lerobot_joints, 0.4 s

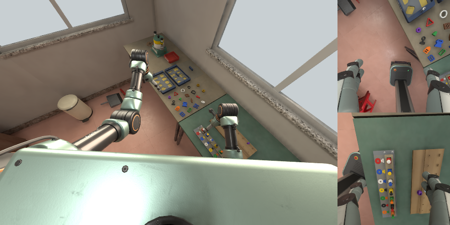R joints -4 6 108 4 -101 56, 399 -273 146, 3 -4 -100, 57 -82 5, 123, tips 0 -71 146, 12 69 147, -12 69 147. L joints 38 -9 70 -8 -108 93, 598 165 262, 0 0 -100, 0 -100 0, 126, tips 0 75 145, 12 -74 147, -12 -74 147. Torso joints 890. Base. Camera 118 3 852, 47 2 -88, 5 -100 0
{"right_j1.pos": -4.5, "right_j2.pos": 6.0, "right_j3.pos": 107.6, "right_j4.pos": 3.8, "right_j5.pos": -101.2, "right_j6.pos": 56.3, "right_grip.pos": 97, "right_thumb_x.pos": 0.0, "right_thumb_y.pos": -70.7, "right_thumb_z.pos": 146.4, "right_index_x.pos": 11.5, "right_index_y.pos": 69.4, "right_index_z.pos": 147.1, "right_middle_x.pos": -11.5, "right_middle_y.pos": 69.3, "right_middle_z.pos": 147.1, "left_j1.pos": 37.8, "left_j2.pos": -9.1, "left_j3.pos": 70.1, "left_j4.pos": -7.6, "left_j5.pos": -108.1, "left_j6.pos": 93.3, "left_grip.pos": 100, "left_thumb_x.pos": 0.0, "left_thumb_y.pos": 75.1, "left_thumb_z.pos": 145.4, "left_index_x.pos": 11.5, "left_index_y.pos": -74.1, "left_index_z.pos": 146.5, "left_middle_x.pos": -11.5, "left_middle_y.pos": -74.1, "left_middle_z.pos": 146.5, "t1.pos": 890.3, "forward.pos": 0.0, "left.pos": 0.0, "turn_left.pos": 0.0}

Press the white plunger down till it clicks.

{"right_j1.pos": -7.6, "right_j2.pos": 10.6, "right_j3.pos": 113.8, "right_j4.pos": 10.6, "right_j5.pos": -105.4, "right_j6.pos": 59.2, "right_grip.pos": 100, "right_thumb_x.pos": 0.0, "right_thumb_y.pos": -75.1, "right_thumb_z.pos": 145.9, "right_index_x.pos": 11.5, "right_index_y.pos": 74.0, "right_index_z.pos": 147.0, "right_middle_x.pos": -11.5, "right_middle_y.pos": 74.0, "right_middle_z.pos": 146.9, "left_j1.pos": 37.8, "left_j2.pos": -9.1, "left_j3.pos": 70.0, "left_j4.pos": -7.6, "left_j5.pos": -108.0, "left_j6.pos": 93.3, "left_grip.pos": 100, "left_thumb_x.pos": 0.0, "left_thumb_y.pos": 75.2, "left_thumb_z.pos": 145.4, "left_index_x.pos": 11.5, "left_index_y.pos": -74.1, "left_index_z.pos": 146.5, "left_middle_x.pos": -11.5, "left_middle_y.pos": -74.1, "left_middle_z.pos": 146.5, "t1.pos": 890.3, "forward.pos": 0.0, "left.pos": 0.1, "turn_left.pos": 0.0}
